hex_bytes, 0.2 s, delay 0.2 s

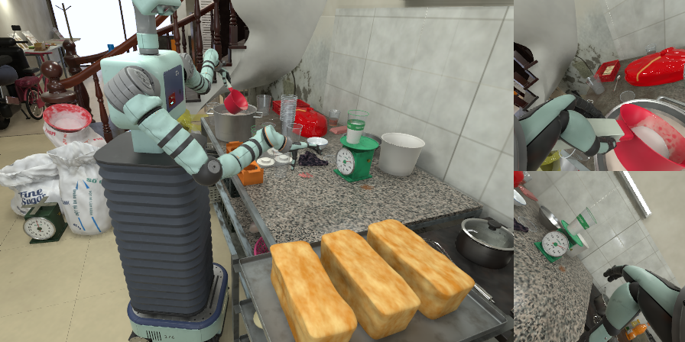R 209 504 1037, 46 89 2, 84 -44 31, 81, tips 13 -23 96, 18 101 97, 3 101 98. L -173 390 1887, 25 96 -11, -35 -2 -94, 27, tips 13 -18 105, 18 -57 105, 3 -58 105. Base. Camera 731, 1 47 88, 100 -3 0

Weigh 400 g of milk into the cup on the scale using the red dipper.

8008008008008008000008008008008008008008008008007DF7FD7D4802863808DB0800800800800800800800800800800800800
